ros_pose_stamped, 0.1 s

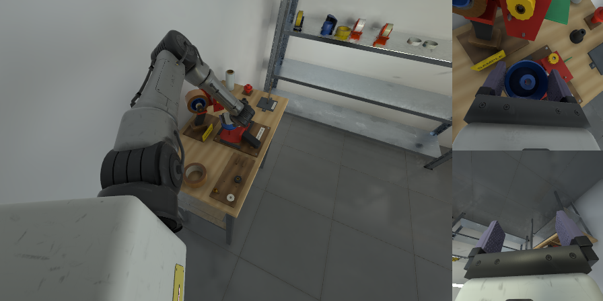R 596 -165 423, 7 9 -99, -98 -16 -8, 94. L 228 734 146, -25 70 -67, 94 34 0, 73. Base. Head 86 54. Camera 165 72 786, 4 58 -81, 100 -7 0
right_pose: {position: {x: 0.5962, y: -0.1651, z: 0.4225}, orientation: {x: -0.762, y: 0.645, z: 0.005, w: 0.058}}
right_gripper: {position: 0.0940}
left_pose: {position: {x: 0.2275, y: 0.7335, z: 0.1462}, orientation: {x: -0.523, y: -0.749, z: -0.234, w: 0.332}}
left_gripper: {position: 0.0731}
base: {forward: 0.0000, left: 0.0000, turn_left: 0.000}
head: {pan: 1.500, tilt: 0.949}

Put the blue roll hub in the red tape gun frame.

right_pose: {position: {x: 0.5963, y: -0.1649, z: 0.4227}, orientation: {x: -0.762, y: 0.645, z: 0.005, w: 0.058}}
left_pose: {position: {x: 0.2276, y: 0.7342, z: 0.1429}, orientation: {x: -0.523, y: -0.749, z: -0.234, w: 0.332}}
left_gripper: {position: 0.0631}
